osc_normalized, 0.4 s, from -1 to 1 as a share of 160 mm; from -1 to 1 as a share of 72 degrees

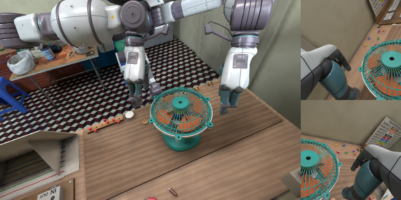R 739 -117 1062, -1 0 -100, 82 -58 -1, 37, tips 22 18 154, 21 97 155, 9 54 93. L 900 112 1061, -1 0 -100, -82 58 1, 38, tips 22 -18 153, 22 -98 154, 9 -54 92. Base. Camera 1143 -180 1454, -67 14 -73, 35 93 -13

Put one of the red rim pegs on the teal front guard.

[-0.030, -0.037, -0.027, -0.008, -0.005, 0.049, 0.41, -0.002, 0.025, -0.003, -0.003, -0.022, 0.000, 0.000, 0.000, 0.000, -0.011, 0.018, 0.003, 0.000, 0.000, 0.000, 0.36, 0.000, 0.000, 0.000, 0.000, 0.000, 0.000, 0.000, 0.000, 0.000, 0.000, 0.000, 0.000]
